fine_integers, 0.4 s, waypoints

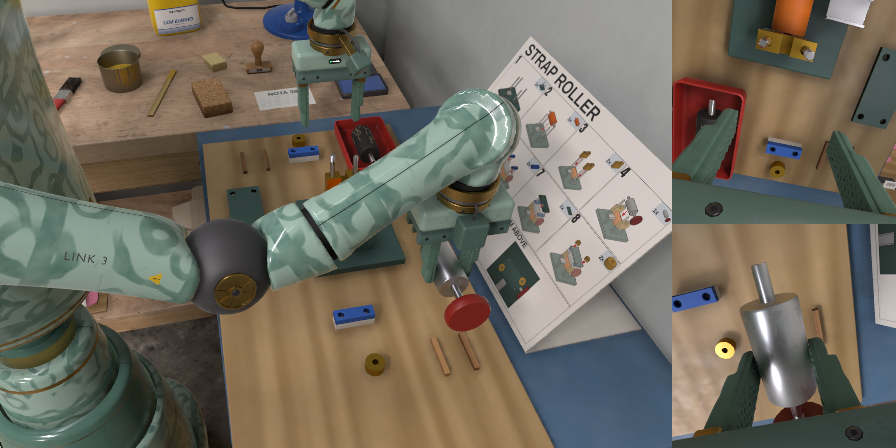R 592 -190 149, 0 -4 -100, 100 -2 0, 39. L 512 130 181, 1 0 -100, -100 1 -1, 72. Base. Camera 330 -609 686, 19 69 -70, 97 -23 3
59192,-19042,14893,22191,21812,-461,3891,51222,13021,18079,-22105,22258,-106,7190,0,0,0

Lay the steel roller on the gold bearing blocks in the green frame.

55497,-7659,17941,22197,21987,-211,2790,49138,22994,14910,-22159,22327,49,7490,-3,-9,-3
